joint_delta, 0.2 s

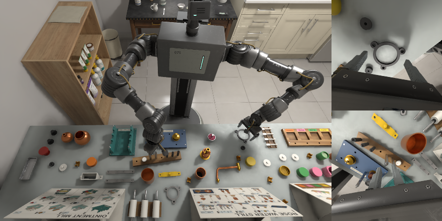R joints 104 12 -116 83 -69 17 100, 582 -132 178, 0 0 -100, 87 -49 0, 28. L joints 89 70 -120 123 -64 -17 87, 344 433 44, 0 0 -100, -80 -60 0, 104. Torso joints 727. Base. Camera 911 -43 1090, -54 -6 -84, -12 99 1

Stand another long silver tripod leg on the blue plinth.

R476499495493512481498500 L500499500499500501500500 B500500500
